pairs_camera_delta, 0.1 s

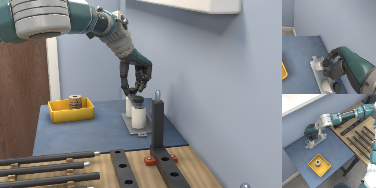R -24 -16 1088, -1 96 29, 65 -21 73, 37, tips 15 20 124, 24 73 125, 6 70 125, -10 40 66, -21 39 59. Base. Camera 1197, 0 -96 -29

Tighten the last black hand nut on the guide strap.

position x=-32 y=-4 z=+9 rotation rx=-0.1 ry=-2.3 rz=-1.1 grip=+1 thumb thumb_x=+0 thumb_y=-1 thumb_z=+0 index index_x=-1 index_y=+0 index_z=+0 middle middle_x=+0 middle_y=+3 middle_z=+0 ring ring_x=+0 ring_y=+0 ring_z=+0 little little_x=+0 little_y=+0 little_z=+0 | base forward=+0 left=+0 turn_left=+0.1
